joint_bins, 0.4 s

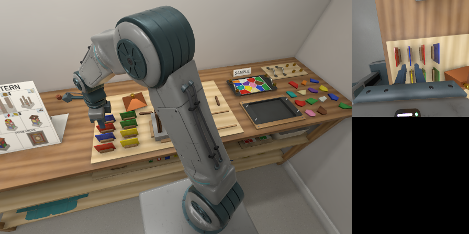R joints -27 24 10 105 5 45 -54, 460 312 145, 1 16 -99, 100 -7 0, 21. Torso joints 527. Camera -4 129 682, 60 -18 -78, -29 -96 0

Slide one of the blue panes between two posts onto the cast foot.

121 143 129 124 126 113 135 49 128
